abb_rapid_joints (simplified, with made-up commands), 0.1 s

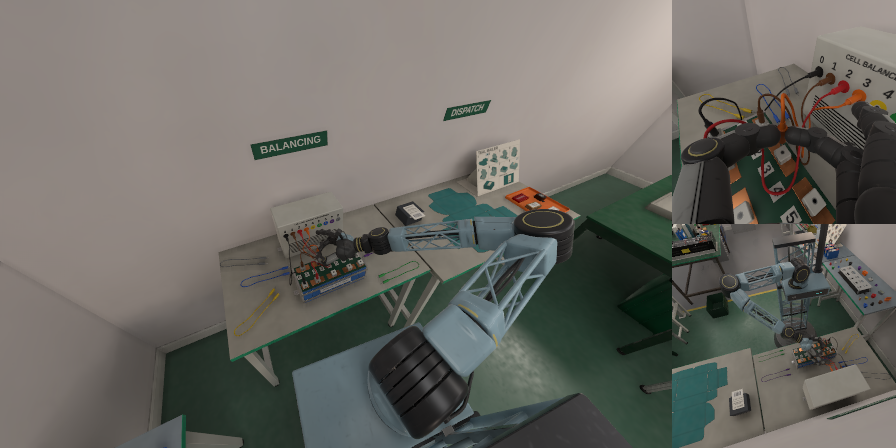R joints 76 80 64 129 4 9 -14, 612 51 183, 42 81 -41, 88 -48 -4, 4, tips 0 -16 158, 30 93 177, 0 11 161, -30 93 177. Torso joints 600. Camera 17 176 954, 67 -23 -71, -33 -94 0
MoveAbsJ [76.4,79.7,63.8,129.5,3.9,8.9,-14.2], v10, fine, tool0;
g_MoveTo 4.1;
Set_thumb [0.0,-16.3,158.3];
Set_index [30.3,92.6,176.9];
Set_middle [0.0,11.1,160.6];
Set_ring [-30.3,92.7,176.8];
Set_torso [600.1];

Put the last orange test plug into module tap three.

MoveAbsJ [76.4,79.6,63.7,129.5,4.0,8.8,-14.3], v10, fine, tool0;
g_MoveTo 0.0;
Set_thumb [0.0,-7.3,152.3];
Set_index [30.3,92.7,177.3];
Set_middle [0.0,-2.9,151.5];
